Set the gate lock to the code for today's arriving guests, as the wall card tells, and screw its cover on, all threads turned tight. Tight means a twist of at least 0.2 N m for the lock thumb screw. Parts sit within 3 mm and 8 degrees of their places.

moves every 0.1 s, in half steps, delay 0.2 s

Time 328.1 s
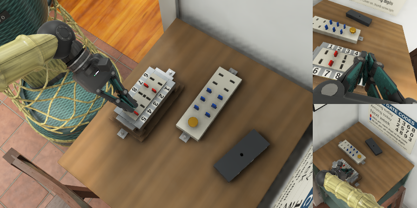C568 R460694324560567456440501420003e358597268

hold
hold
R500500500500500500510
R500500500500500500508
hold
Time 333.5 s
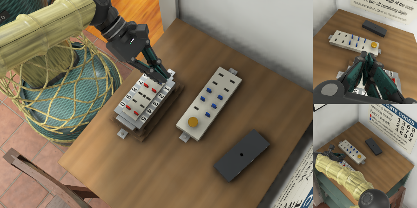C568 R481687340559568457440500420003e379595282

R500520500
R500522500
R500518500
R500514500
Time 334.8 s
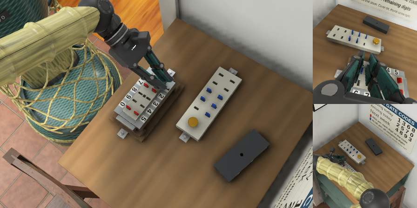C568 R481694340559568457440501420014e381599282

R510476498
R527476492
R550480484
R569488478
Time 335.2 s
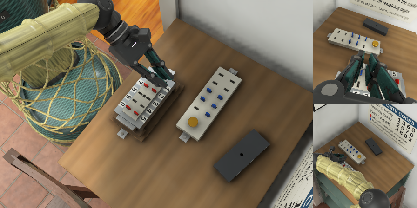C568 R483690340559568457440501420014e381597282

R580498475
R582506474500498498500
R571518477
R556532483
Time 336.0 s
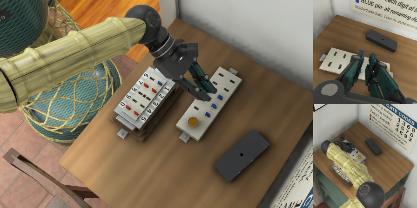C568 R509696331559568457441501420014e391606286

R500516500
R500510500
R498506500
R499502502
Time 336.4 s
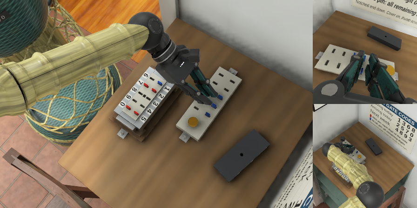C568 R510701331559568457441501419014e393609287

hold
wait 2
R500500500500500500486
hold
hold
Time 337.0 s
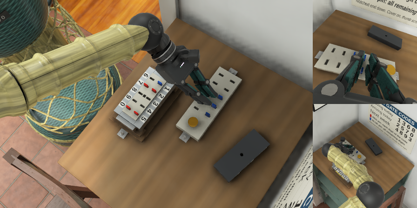C568 R510701331559568457441501419014e393609287

hold
R500494500
R500482500
R500468500
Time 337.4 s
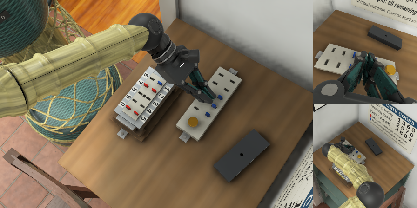C568 R510701331559568457441501419003e393609287

R500456500
R492446500
R478438501
R455442500
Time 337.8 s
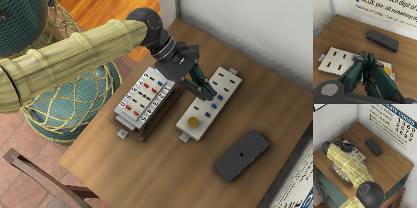C568 R510695331559568457441501419003e391605287

R430460498
R415476495
R411490496500502500500
R415500497
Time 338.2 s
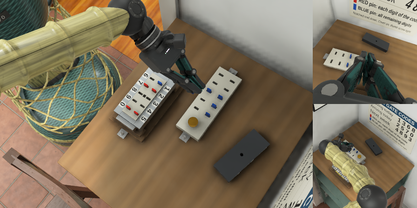C568 R500684331560568457441501419003e382597284

R421506498
R436512497
R450518497
R469520499
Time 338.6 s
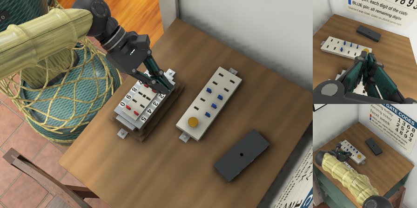C568 R481682330560567457441501420003e371593278

R485518499
R496512501
hold
R500502502
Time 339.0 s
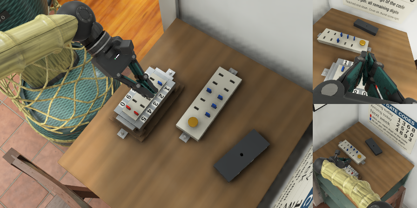C568 R473686330559568457440501420003e368593275

hold
R500500500
R500502500
R498508500
R498512500
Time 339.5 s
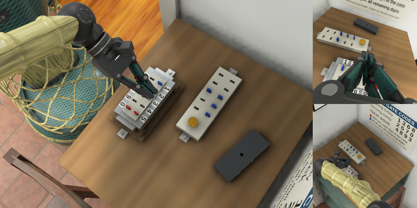C568 R473687330559568457440501420003e368594275

R500514500
R500518500
R500522500
R500522500
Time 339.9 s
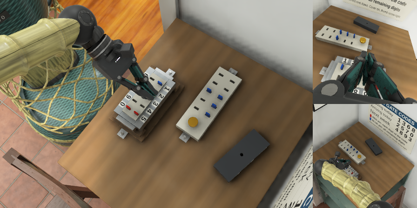C568 R473690330559568457440501420003e369595275

R500516500
R500510500
hold
hold
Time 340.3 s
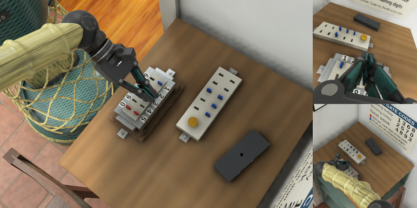C568 R473694330559568457440501420003e371598274

R500500500500500500510
R500500500500500500508
hold
hold
R500498502
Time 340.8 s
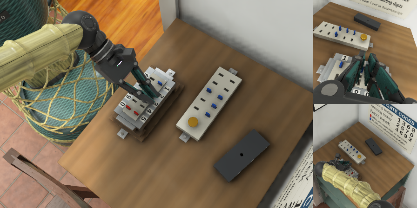C568 R473694330559568457440501420014e371598274

R500488502
R504478499
R525474492
R552478486
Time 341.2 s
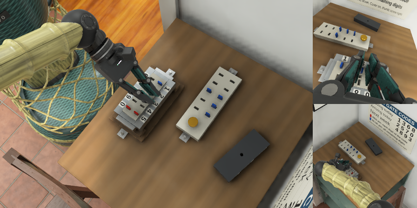C568 R473693330559568457440501420014e370598274

R578486482
R595492477
R601498476
R601506474
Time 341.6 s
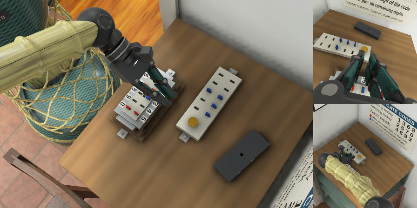C568 R487689327559568456440501420014e373597277

R589520477499498496500
R576534482
R547542489
R521544495
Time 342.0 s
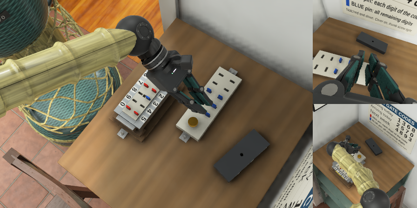C568 R507691321560567456440501420014e383603281

R506536499
R502524500
R500514500
R500508502498500500500
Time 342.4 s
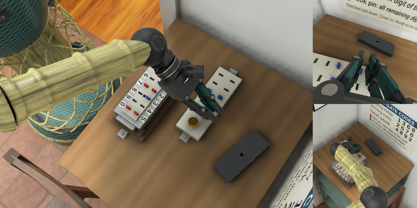C568 R512700320560567457441501420014e389610282

hold
R498500500
hold
hold
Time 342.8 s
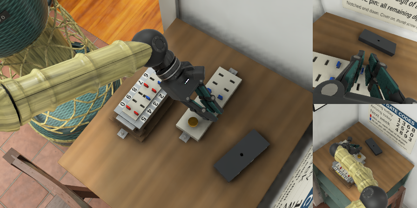C568 R513701320560567456441501420014e390611283

R500500500500500500486
hold
hold
hold
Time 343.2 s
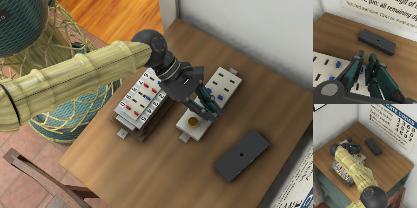C568 R512701320560567456441501420008e389611282

R500498500
R500490500
R500476500
R500462502
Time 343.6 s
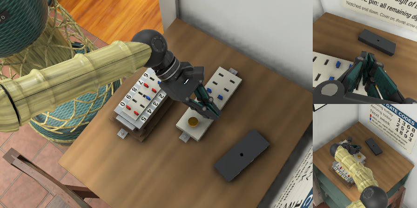C568 R512701320560567456441501420003e389611282

R497450503
R480438503
R458436506
R432450508
